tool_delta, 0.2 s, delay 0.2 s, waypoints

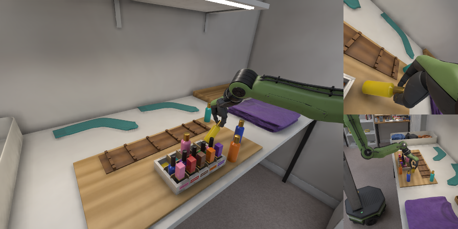R 208 317 572, 20 98 7, -35 1 94, 7, tips 15 31 124, 16 61 126, 7 44 67, -10 41 60. Base. Camera 418, 2 45 89, 100 -3 0

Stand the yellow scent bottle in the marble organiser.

R517500489499499501493t500505499i501494499m500500500r500500500 B500500500
